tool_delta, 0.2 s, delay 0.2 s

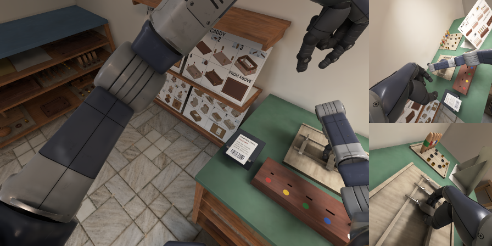R 579 620 337, 3 100 -2, 78 -4 -63, 32, tips 15 23 124, 24 71 125, 7 70 126, -10 41 66, -21 39 60. L 233 171 286, 0 100 0, -97 0 -22, 16, tips 15 -25 125, 15 -69 126, 6 -43 74, -10 -40 66, -21 -39 60. Base. Camera 649, 0 76 65, 100 0 0

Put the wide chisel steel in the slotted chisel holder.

R500500500500500500487t500507500i500493500m500494500r500500499l500500500 L500500500t500500500i500501500m500500500r500500500l500500499 B500500500
